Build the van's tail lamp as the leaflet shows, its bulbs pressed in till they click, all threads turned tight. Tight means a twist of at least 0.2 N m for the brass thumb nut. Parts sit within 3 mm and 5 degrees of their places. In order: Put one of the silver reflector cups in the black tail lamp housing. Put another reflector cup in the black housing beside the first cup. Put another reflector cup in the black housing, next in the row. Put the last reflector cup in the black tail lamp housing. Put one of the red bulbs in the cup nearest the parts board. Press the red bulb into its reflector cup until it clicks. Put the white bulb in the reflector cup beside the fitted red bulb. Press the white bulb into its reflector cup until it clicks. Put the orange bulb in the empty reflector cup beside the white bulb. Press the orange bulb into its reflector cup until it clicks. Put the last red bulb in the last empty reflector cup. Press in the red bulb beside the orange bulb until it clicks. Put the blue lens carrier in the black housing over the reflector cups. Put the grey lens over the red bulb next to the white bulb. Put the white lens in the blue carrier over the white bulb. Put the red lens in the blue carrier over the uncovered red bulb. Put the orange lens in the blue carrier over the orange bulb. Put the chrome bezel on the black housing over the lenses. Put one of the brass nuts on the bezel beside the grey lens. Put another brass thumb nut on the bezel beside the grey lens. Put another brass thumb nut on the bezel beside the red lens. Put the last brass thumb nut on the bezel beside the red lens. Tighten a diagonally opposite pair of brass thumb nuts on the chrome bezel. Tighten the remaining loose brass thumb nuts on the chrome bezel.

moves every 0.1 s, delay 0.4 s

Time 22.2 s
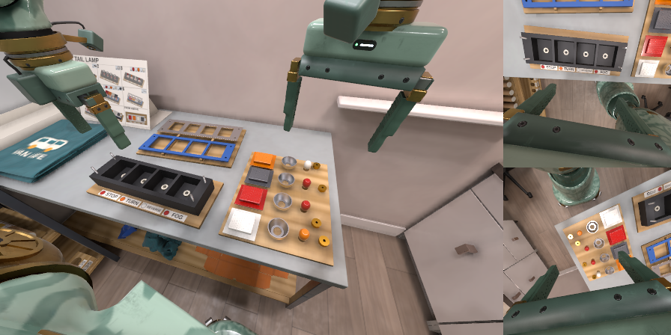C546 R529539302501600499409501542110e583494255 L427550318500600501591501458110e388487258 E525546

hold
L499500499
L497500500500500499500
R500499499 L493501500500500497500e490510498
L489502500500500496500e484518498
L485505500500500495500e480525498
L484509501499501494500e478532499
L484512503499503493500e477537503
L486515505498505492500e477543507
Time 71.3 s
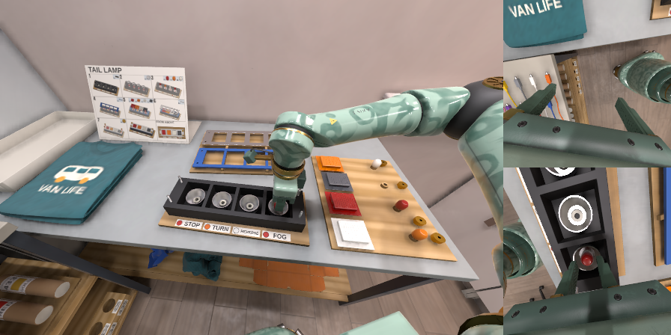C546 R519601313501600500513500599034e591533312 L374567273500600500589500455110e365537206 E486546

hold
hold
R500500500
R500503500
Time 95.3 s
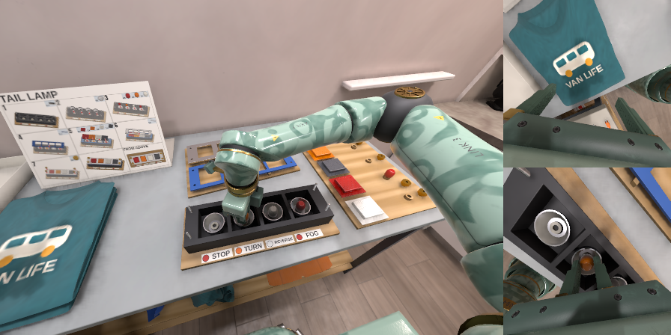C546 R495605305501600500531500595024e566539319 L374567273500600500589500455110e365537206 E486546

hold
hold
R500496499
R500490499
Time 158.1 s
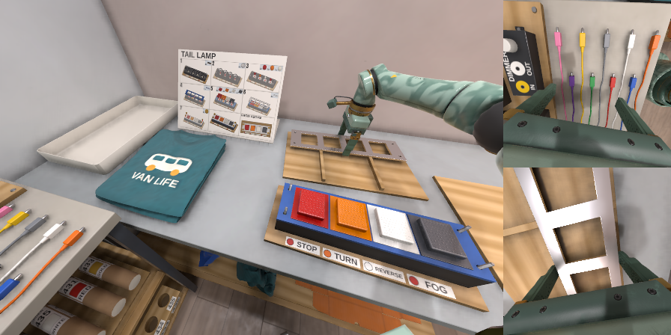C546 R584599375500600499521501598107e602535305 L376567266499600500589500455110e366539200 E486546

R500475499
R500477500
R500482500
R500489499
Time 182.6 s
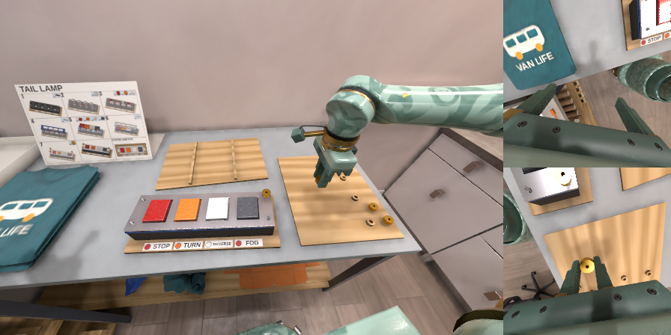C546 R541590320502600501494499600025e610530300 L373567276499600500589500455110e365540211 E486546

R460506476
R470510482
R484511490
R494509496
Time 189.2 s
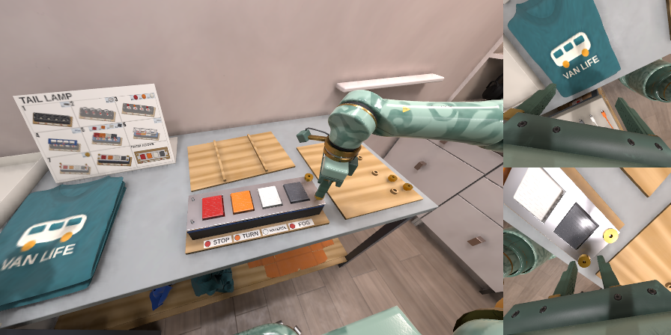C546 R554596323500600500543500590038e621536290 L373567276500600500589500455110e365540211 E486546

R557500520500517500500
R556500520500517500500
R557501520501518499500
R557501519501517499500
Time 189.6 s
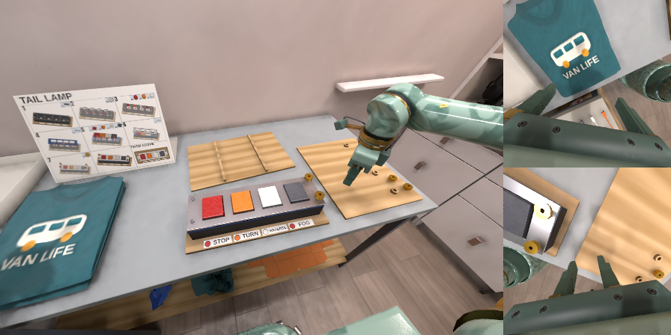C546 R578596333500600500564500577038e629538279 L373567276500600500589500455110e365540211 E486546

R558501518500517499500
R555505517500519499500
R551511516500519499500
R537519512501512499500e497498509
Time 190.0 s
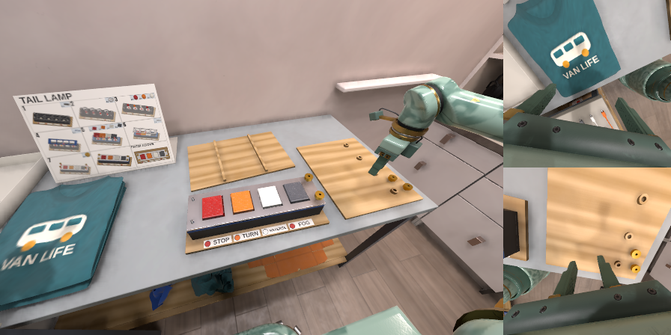C546 R602596342500600499582501557038e631540275 L373567276500600500589500455110e365540211 E486546

R522524507e496501508
R510519504e498502504
R503513501
R500506501
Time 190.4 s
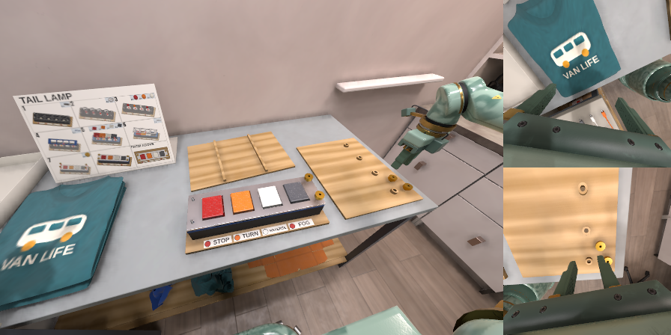C546 R626602349499600499594501533038e630540277 L373567276499600500589500455110e365540211 E486546

R500503500
hold
R499500500
hold
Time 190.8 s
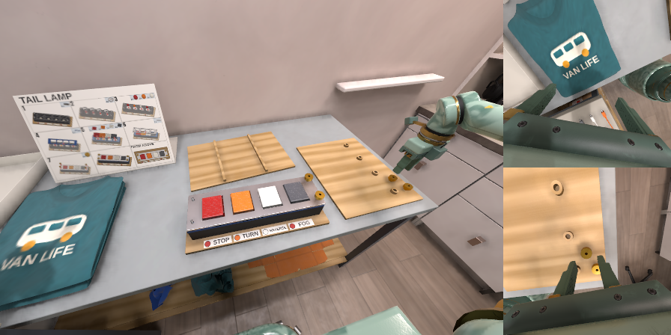C546 R629608350500600499595500533038e629540278 L373567276499600500589500455110e365540211 E486546

hold
R499509500
R499519500499500500500
R499522500
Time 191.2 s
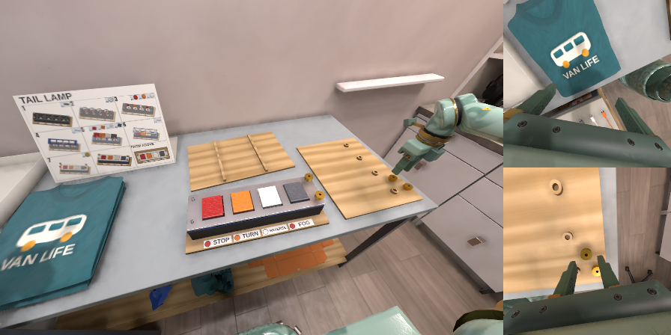C546 R629608350500600500595500533038e629540279 L373567276499600500589500455110e365540211 E486546

R499519500
R500513500
R500507500501500500480
R500503499
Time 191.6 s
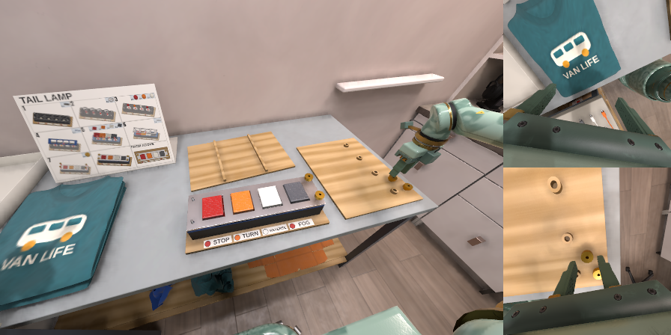C546 R628614350500600499594500533038e628542280 L373567276500600500589500455110e365540211 E486546

hold
hold
R500497500
R499485500500500500493
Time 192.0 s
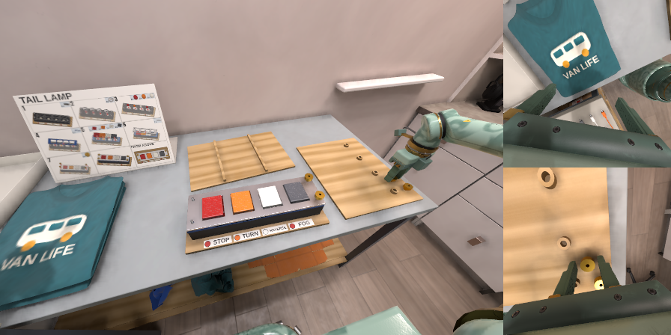C546 R628619351500600499595500533023e628543281 L373567276500600500589500455110e365540211 E486546

R496469499500500500504
R484458496
R471454494
R458460492
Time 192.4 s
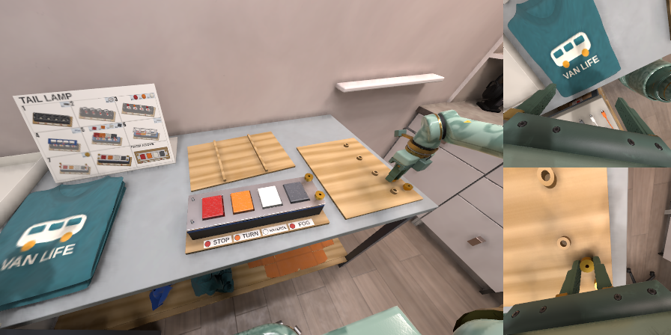C546 R628618350500600499595500533023e628542280 L373567276499600500589500455110e365540211 E486546

R449469490
R444478489499499501500
R442485489
R440490489
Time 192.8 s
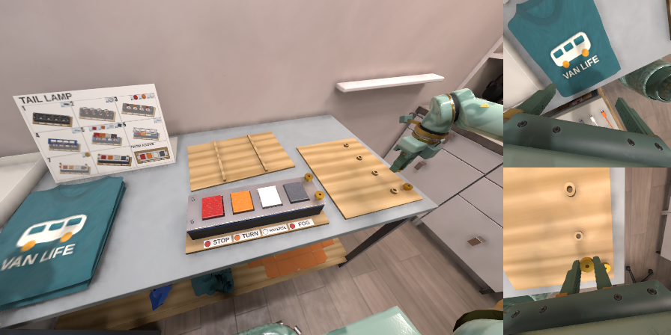C546 R619600349501600500595499532023e630539277 L373567276499600500589500455110e365540211 E486546

R438494488500499500500e489491519
R439497488e486492521
R439497488e483493524
R439499487499499501500
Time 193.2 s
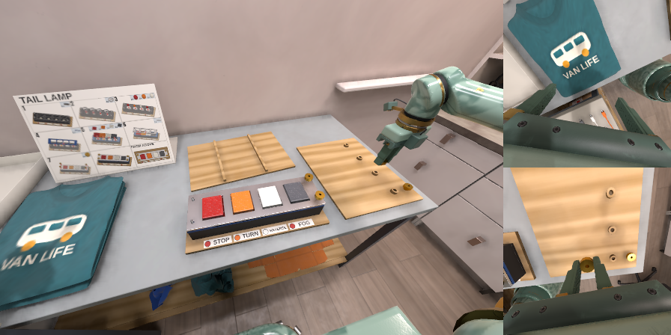C546 R595592344501600500594499533023e628537280 L373567276499600500589500455110e365540211 E486546

R439500488
R438501488
R438501487
R438500487500499501500
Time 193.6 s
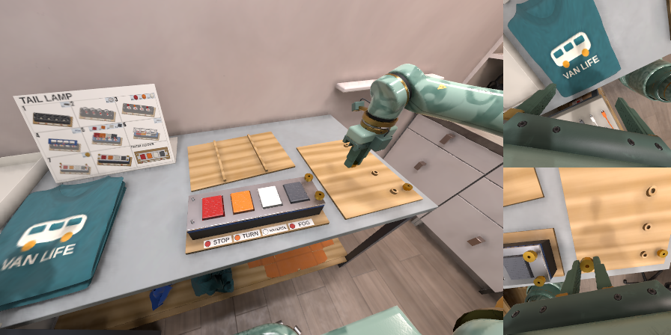C546 R569590339502600500594498534023e620534291 L373568276499600500589500455110e365540211 E486546

R439500488
R439500488
R439499488
R438500488500499501500
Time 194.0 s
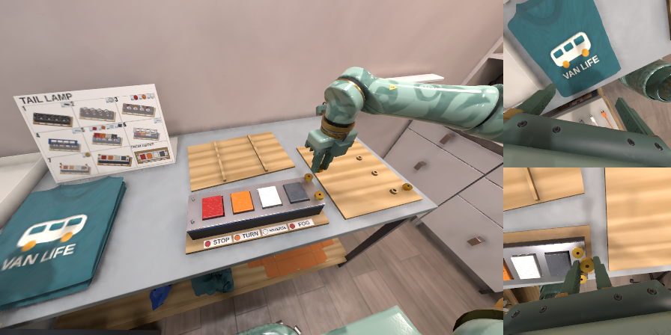C546 R543591334502600500594498535023e606534304 L373568276499600500589500455110e365540211 E486546

R438500488
R438500488
R439500488
R439500487500499501500
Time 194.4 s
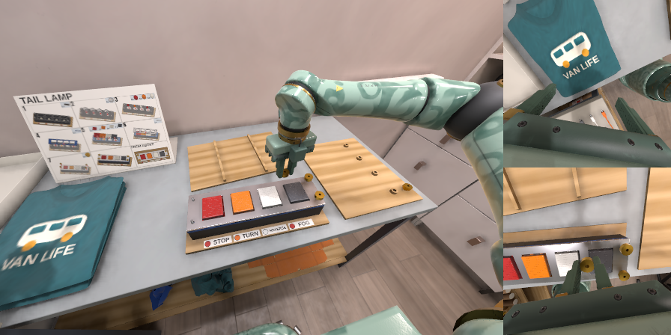C546 R517591328502600500593499536023e585534315 L373568276499600500589500455110e365540211 E486546

R439500487
R440500488
R441501488
R451506490
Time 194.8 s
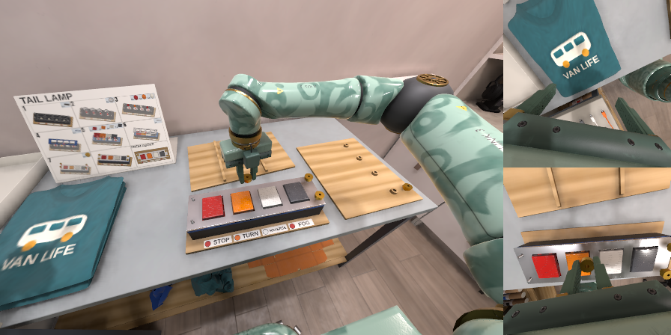C546 R491591323502600500593499537023e559534319 L373568276499600500589500455110e365540211 E486546

R463510493500499501500
R480511496
R493510498
R499507499
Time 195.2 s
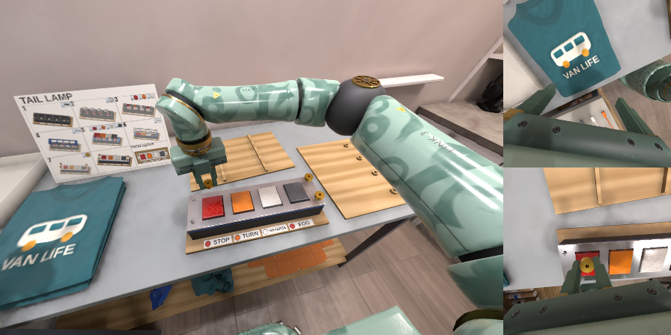C546 R466591318502600500593499537023e536535315 L373568276499600500589500455110e365540211 E486546

R500503500
R500501500
hold
hold
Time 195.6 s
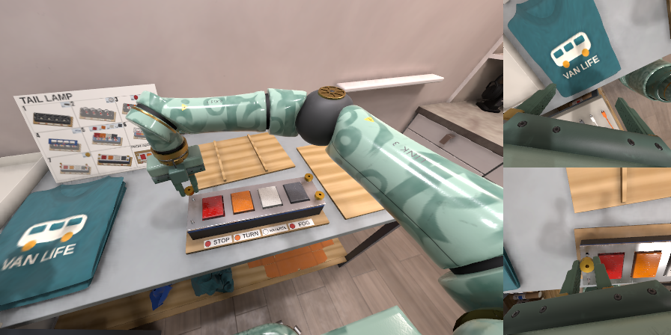C546 R458596317501600500592499538023e531538314 L373568276499600500589500455110e365540211 E486546

hold
R500504499
R500508499
R501509499
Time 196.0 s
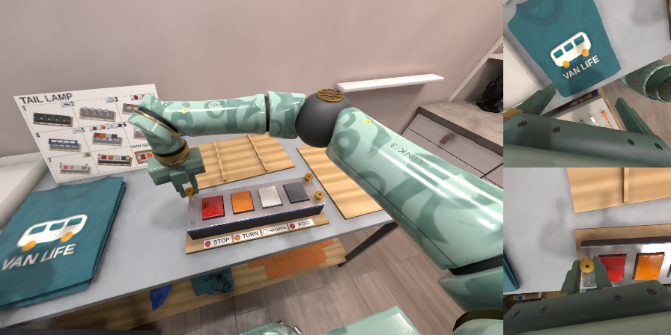C546 R458596317501600500592499538023e530538314 L373568276500600500589500455110e365540211 E486546

R501507499
R501504500
R500501500
hold
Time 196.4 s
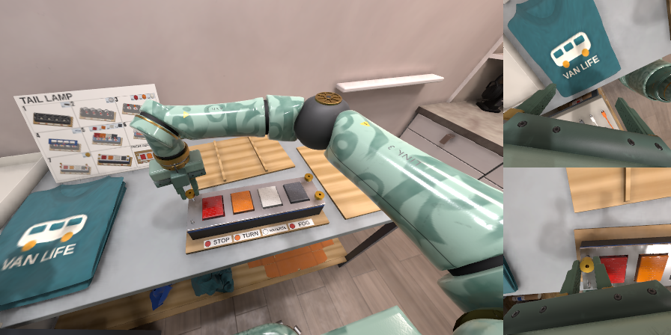C546 R458599316501600500592499538023e530540314 L373568276500600500589500455110e365540211 E486546

hold
R500503499
R500506499501500500510
R500504499501500500509
hold
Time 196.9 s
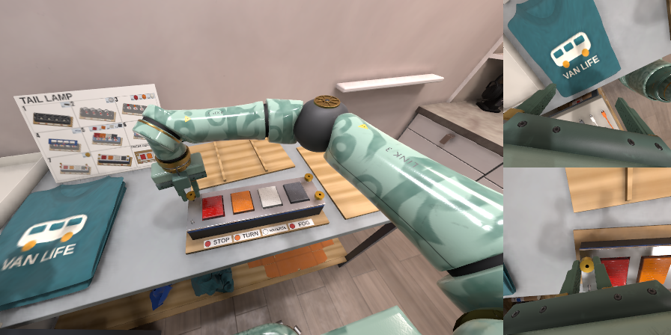C546 R458600317501600500592499538023e530541314 L373568276500600500589500455110e365540211 E486546

hold
R501497500
R502483501
R507468501500500500506
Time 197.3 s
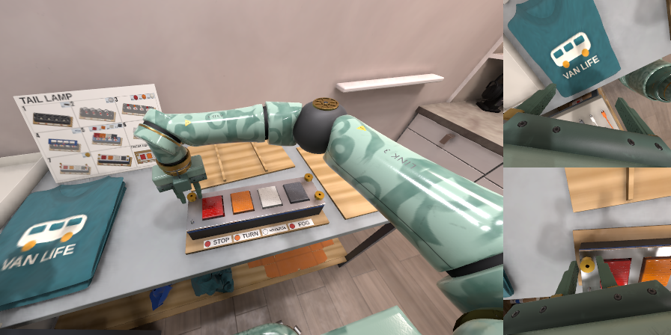C546 R458602316501600500592499538032e530542313 L373568276500600500589500455110e365540211 E486546

R525464502500498500500
R544468505500495500500
R557479507499493500500
R563490507499492500500
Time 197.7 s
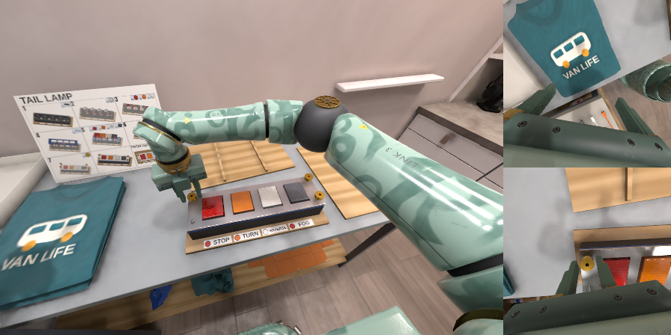C546 R459597317501600501593499538035e532537314 L373568276500600500589500455110e365540211 E486546

R565497508500492499500
R565499508500492499500
R564500507499493499500
R565500507499493499500
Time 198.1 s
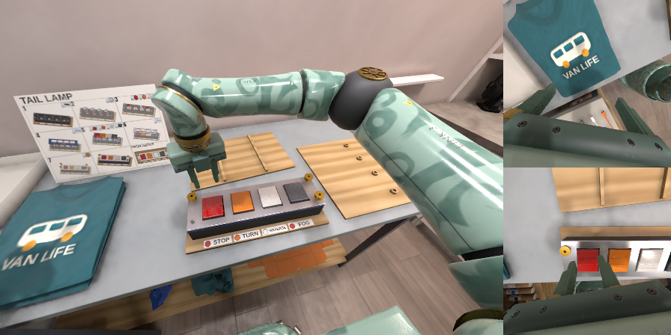C546 R481586320500600501589500546038e554530319 L373568276500600500589500455110e365540211 E486546

R565500507499492499500
R564500507500492499500
R564501508500492499500
R565501508500493499500
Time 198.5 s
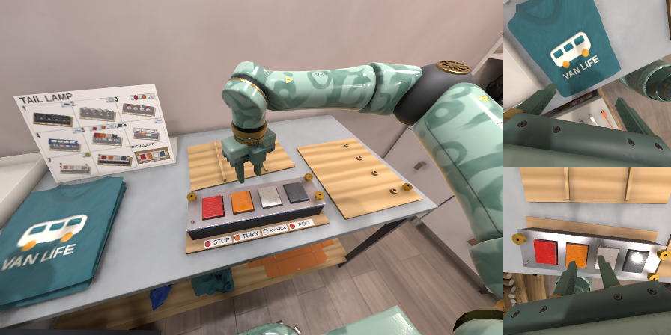C546 R506585323500600500584500555038e582529316 L373568276500600500589500455110e365540211 E486546

R565500507499493499500
R565500508500492499500
R565500508500492499500
R565500507500493499500
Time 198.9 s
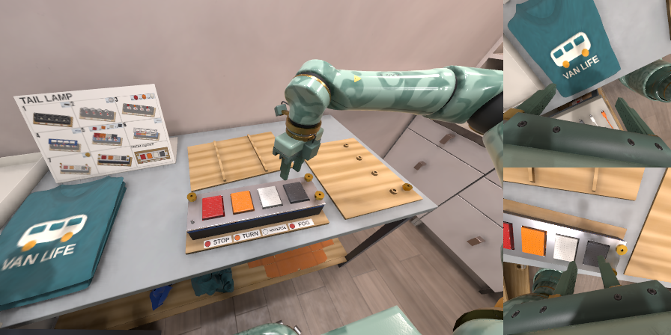C546 R533585327500600500577500564038e606530304 L373568276500600500589500455110e365540211 E486546

R564500507500493499500
R565501508500492499500
R566501508500492499500
R565501508499492499500
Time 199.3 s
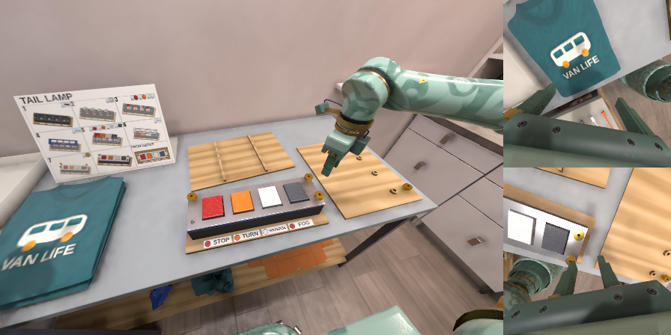C546 R561585331500600500569500573038e623533287 L373568276500600500589500455110e365540211 E486546

R565502508499492499500
R565504508500492499500
R564509507500490499500
R563514507500490499500
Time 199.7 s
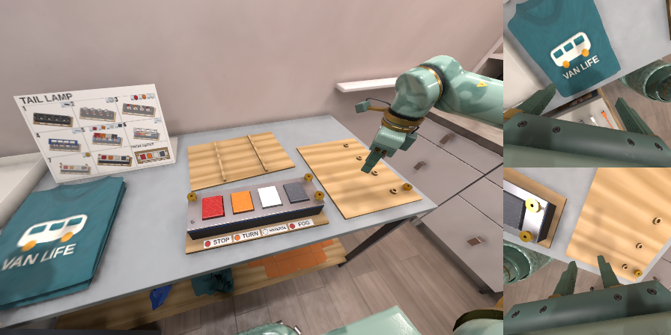C546 R588585334500600500560500580038e631537274 L373568276500600500589500455110e365540211 E486546

R560522507500493499500
R554530506500496499500
R537536504
R520537502
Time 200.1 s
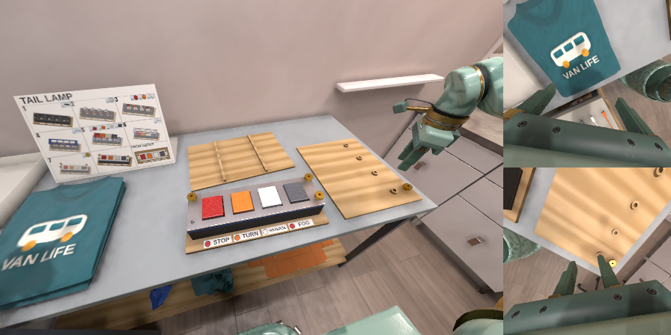C546 R615588338499600499548501587038e634540268 L373568276500600500589500455110e365540211 E486546

R509528501
R503516500
R501508499
R501504499
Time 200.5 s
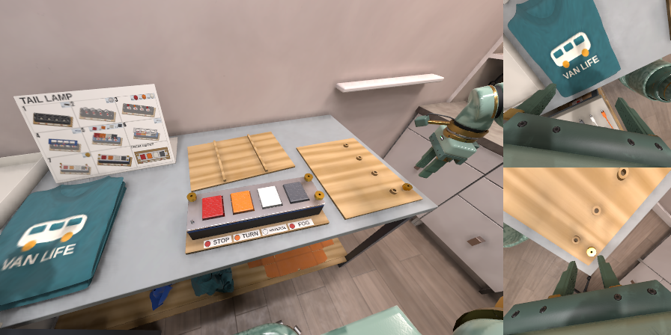C546 R634601340499600499544502590038e633541269 L373568276499600500589500455110e365540211 E486546

hold
hold
hold
R500510500
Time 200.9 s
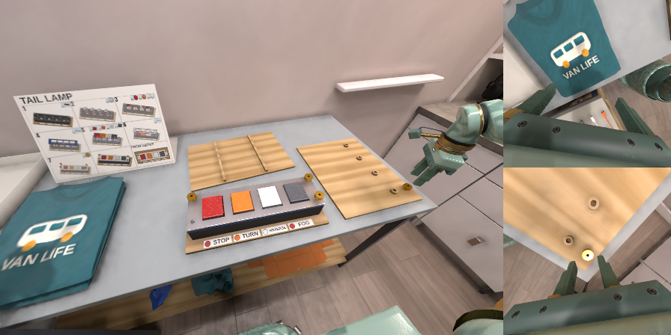C546 R636608341500600499544501590038e633542269 L373568276499600500589500455110e365540211 E486546

R500520500
R500522500
R500519500501500499500
R500513500
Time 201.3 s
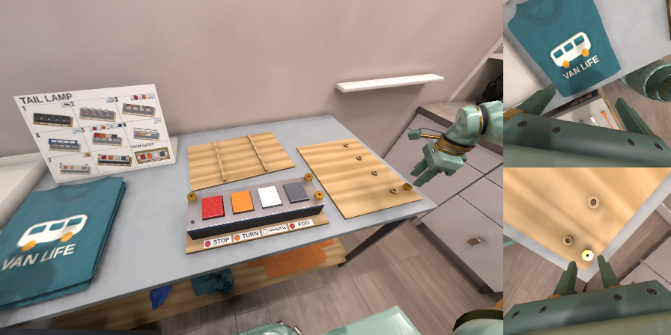C546 R636610341500600499544501590038e633542270 L373568276500600500589500455110e365540211 E486546

R500507500500500500480
hold
R500501499
hold
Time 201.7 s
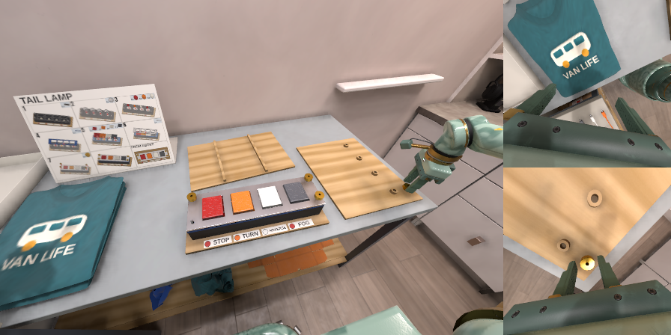C546 R636619341501600499544500590038e633543271 L373568276500600500589500455110e365540211 E486546

R500498499
R499485499500500500490
R495468499
R483457496
R470454493
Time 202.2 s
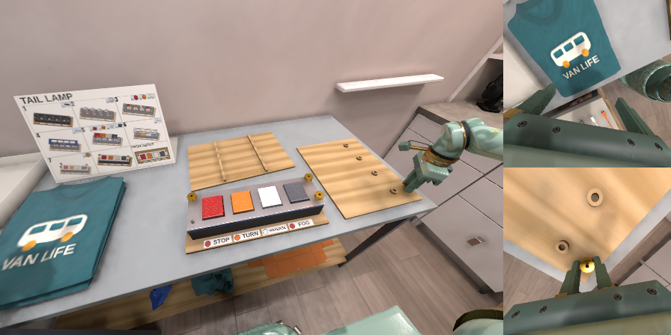C546 R636619341501600499544501590025e632543271 L373568276500600500589500455110e365540211 E486546

R457460490
R448469488
R442479487
R440485486
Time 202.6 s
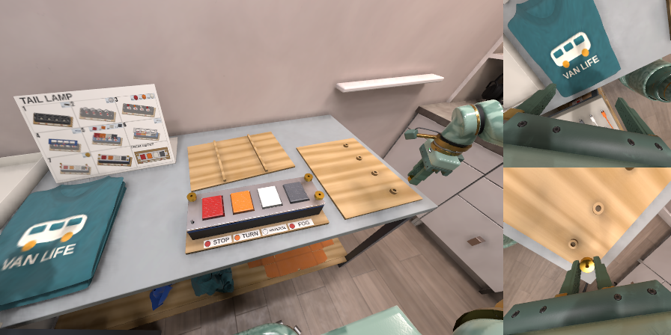C546 R629603339501600500544500590025e634542267 L373568276499600500589500455110e365540211 E486546

R439490485
R439494485
R438497486500501501500
R437499486e488491529
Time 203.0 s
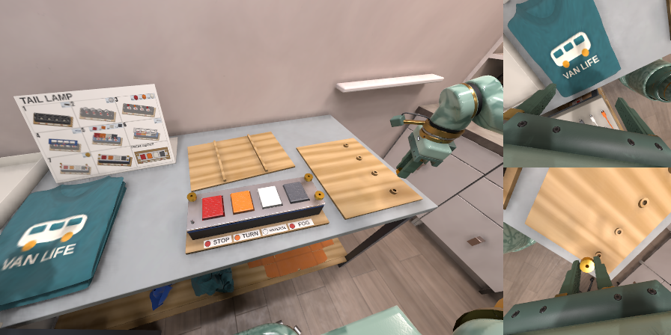C546 R605592334501600500544499590025e634541267 L373568276499600500589500455110e365540211 E486546

R437499485
R437499485
R437500485
R437500485
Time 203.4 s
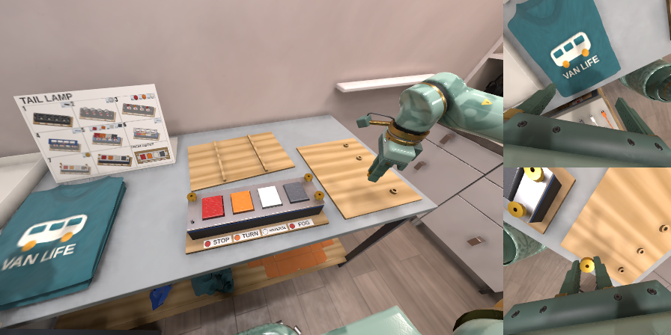C546 R579591327502600500545499589025e630538276 L373568276499600500589500455110e365540211 E486546

R438500485
R438500485
R438500485500501501500
R437500485e447497535
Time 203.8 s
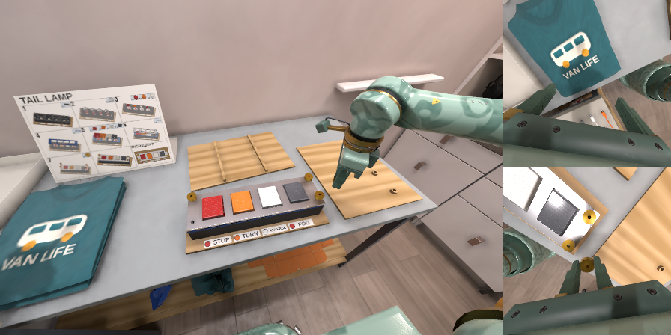C546 R549591320502600500545499589025e619535293 L373568276499600500589500455110e365540211 E486546

R437500485
R438500485
R437500485
R437500485
